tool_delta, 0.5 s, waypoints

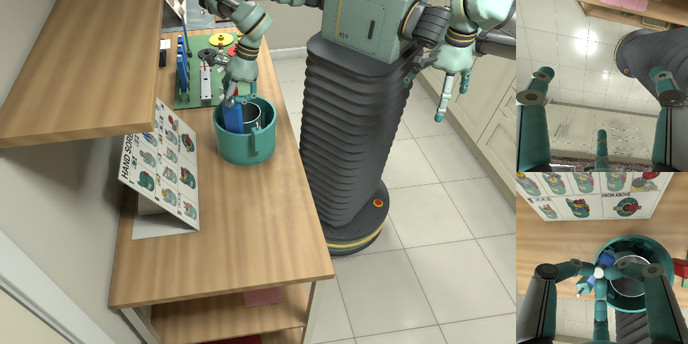R -91 675 866, -30 94 -16, 34 26 90, 11, tips 0 -19 136, 12 5 130, -7 2 127. L 432 581 759, 0 100 0, -74 0 67, 142, tips 0 82 147, 71 -41 147, -71 -41 147. Base. Camera 1780, -2 75 66, 100 3 0

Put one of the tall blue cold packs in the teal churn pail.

R497504513500500500489t500522482i477486472m515491489 L500500500 B500500500
